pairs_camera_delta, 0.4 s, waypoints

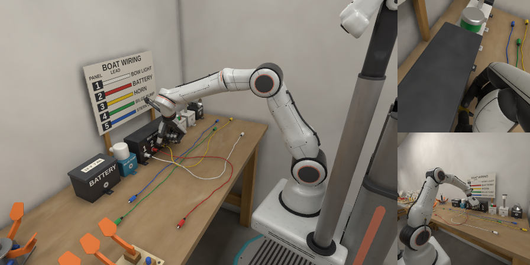R -181 68 1204, -38 88 29, 49 -7 87, 0, tips 23 51 155, 26 78 157, 10 64 89, -14 62 79, -31 59 72. Base. Camera 1459, -3 -89 -46

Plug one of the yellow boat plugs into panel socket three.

position x=-9 y=-4 z=+4 rotation rx=+0.1 ry=-0.2 rz=+0.1 thumb thumb_x=+5 thumb_y=+23 thumb_z=-12 index index_x=+5 index_y=-23 index_z=-16 middle middle_x=+0 middle_y=+0 middle_z=+0 ring ring_x=-1 ring_y=-1 ring_z=+1 little little_x=+0 little_y=+1 little_z=+0 | base forward=+0 left=+0 turn_left=+0.0
